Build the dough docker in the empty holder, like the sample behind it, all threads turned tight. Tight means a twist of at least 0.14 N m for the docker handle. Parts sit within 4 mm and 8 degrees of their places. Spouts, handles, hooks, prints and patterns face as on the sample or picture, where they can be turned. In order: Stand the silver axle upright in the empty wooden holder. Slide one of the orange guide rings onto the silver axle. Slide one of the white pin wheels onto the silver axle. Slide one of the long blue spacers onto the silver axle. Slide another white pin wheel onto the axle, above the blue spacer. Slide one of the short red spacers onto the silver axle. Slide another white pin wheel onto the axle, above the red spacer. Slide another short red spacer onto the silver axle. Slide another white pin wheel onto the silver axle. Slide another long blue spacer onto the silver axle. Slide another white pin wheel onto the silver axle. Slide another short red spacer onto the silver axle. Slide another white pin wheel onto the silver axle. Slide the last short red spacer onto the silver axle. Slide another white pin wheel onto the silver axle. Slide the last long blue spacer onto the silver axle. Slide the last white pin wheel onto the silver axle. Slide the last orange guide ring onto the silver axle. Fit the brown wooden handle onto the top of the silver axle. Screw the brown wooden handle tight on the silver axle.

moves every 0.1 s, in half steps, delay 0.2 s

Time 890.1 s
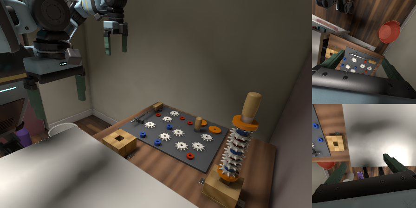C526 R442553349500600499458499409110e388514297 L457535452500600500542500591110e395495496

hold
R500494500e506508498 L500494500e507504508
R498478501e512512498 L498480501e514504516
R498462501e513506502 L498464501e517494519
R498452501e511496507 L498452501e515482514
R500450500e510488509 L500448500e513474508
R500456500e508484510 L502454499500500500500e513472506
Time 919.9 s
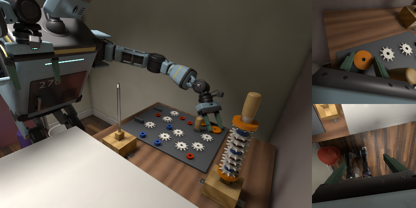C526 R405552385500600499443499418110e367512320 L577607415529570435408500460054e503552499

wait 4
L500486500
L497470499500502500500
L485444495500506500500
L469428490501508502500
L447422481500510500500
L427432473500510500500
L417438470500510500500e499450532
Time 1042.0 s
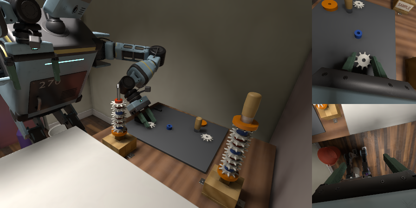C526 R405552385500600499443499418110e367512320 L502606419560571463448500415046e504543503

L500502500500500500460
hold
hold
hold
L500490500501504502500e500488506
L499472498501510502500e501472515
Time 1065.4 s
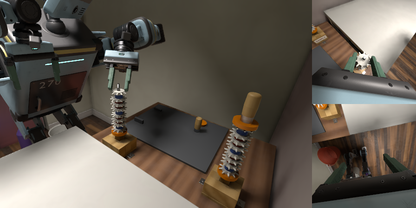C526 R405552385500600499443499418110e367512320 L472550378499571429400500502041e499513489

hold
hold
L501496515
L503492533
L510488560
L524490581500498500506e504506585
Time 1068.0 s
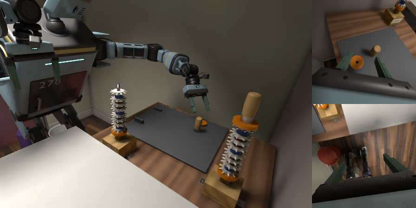C526 R405552385500600499443499418110e367512320 L560590428526571434407500463066e500541526

L502518499
L500510500
L500506500500498500500
hold
hold
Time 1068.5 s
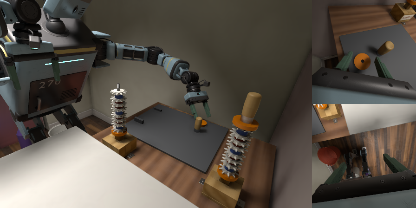C526 R405552385500600499443499418110e367512320 L564600430529571436409500458066e500545524

hold
hold
L500512500
L502524499
L502530499
L502524499
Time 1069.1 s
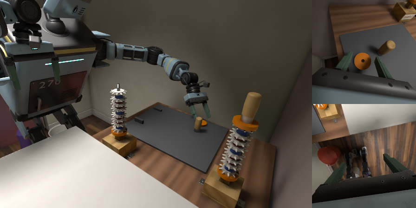C526 R405552385500600499443499418110e367512320 L564602430530571436409500458066e500546524

L500514500
L500508500
Le500494500
hold
hold
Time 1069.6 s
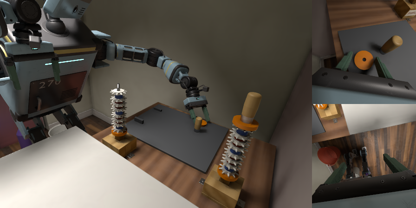C526 R405552385500600499443499418110e367512320 L564607430530571436409500458066e500548523

L498500501500500500460
L500500500500500500460
L500500500500500500460
L500500500500500500490
L500500500500500500490
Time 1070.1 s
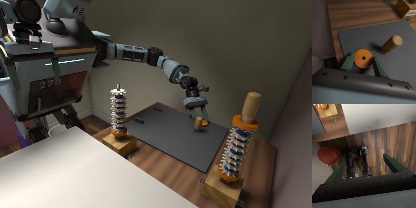C526 R405552385500600499443499418110e367512320 L564607430530571436409500458051e501547523

L500500500502500499490
hold
L500500500500500500500
hold
hold
hold
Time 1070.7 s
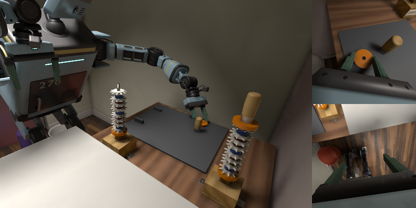C526 R405552385500600499443499418110e367512320 L564607430530571436409500458051e501547523

L499486498500502500500
L497466497500504500500
L484440491500506500500
L469422483500510500500
L447418470500512500500
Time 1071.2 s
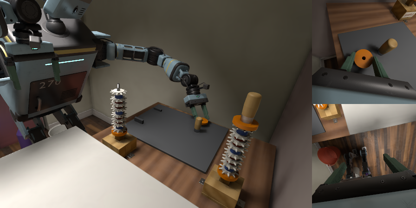C526 R405552385500600499443499418110e367512320 L563602429529571436409500459051e501546523

L429428459500512500500
L420436454500512500500e499462503
L420438452500512500500
L420438452500510500500
L418438452501510502500
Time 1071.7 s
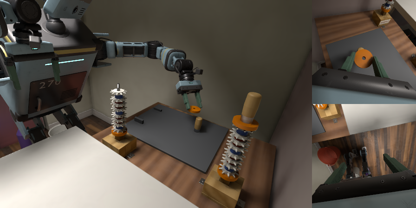C526 R405552385500600499443499418110e367512320 L547582420522571433405501469051e500537526

L418438452501512502500
L417438451500512500500
L418438452498512501500
L418438452498512501500e501460468
L420438452500512500500
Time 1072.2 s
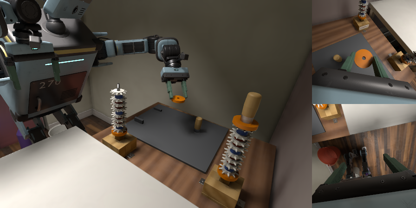C526 R405552385500600499443499418110e367512320 L524566407516571431402500478051e501529522

L420436452500512500500
L420440454500512500500
L418438454500512500500
L415440451500512500500
L415446449501510502500e491458444
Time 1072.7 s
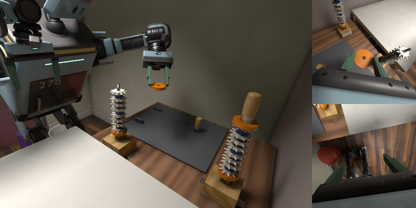C526 R405552385500600499443499418110e367512320 L503549395508571430401500489051e501520512

L412460448500510500500e488460443
L410474449500512500500e488468441
L421492456498510501500e490480446
L441502464498508501500e491486456
L466510480
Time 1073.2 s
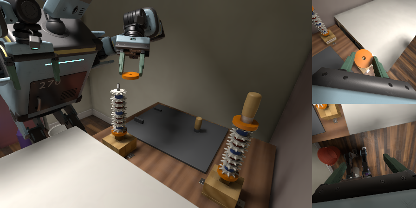C526 R405552385500600499443499418110e367512320 L479538382501571430400500499051e498509497

L487514492
L497514499
L500508500
L500504500
hold
